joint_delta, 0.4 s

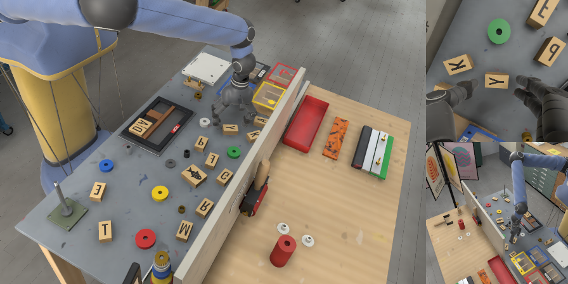R joints 111 5 -119 89 -63 21 -45, 789 111 54, 0 0 -100, -78 -63 0, 75, tips 0 -50 176, 15 48 178, -15 48 178. Torso joints 646. Base. Camera 1172 -743 938, -32 60 -73, 82 56 11

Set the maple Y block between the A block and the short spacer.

R491498497499504491501490t500505500i500495500m500495500 B500500500
